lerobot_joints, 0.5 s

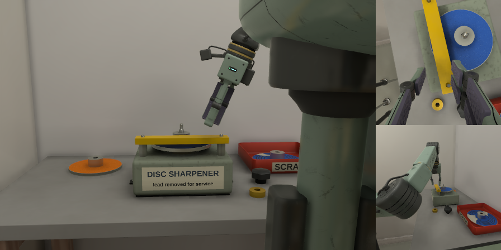R joints 40 104 -53 102 -63 98 -5, 639 177 186, 7 38 -92, 98 -18 0, 43. Torso joints 605. Camera -129 240 304, 98 -1 -18, -1 -100 0
{"j1.pos": 39.7, "j2.pos": 104.3, "j3.pos": -53.2, "j4.pos": 101.9, "j5.pos": -62.9, "j6.pos": 98.2, "j7.pos": -4.9, "grip.pos": 36, "t1.pos": 605.3}

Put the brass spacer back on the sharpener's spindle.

{"j1.pos": 59.3, "j2.pos": 98.1, "j3.pos": -51.5, "j4.pos": 120.7, "j5.pos": -66.1, "j6.pos": 93.4, "j7.pos": 12.6, "grip.pos": 46, "t1.pos": 605.3}
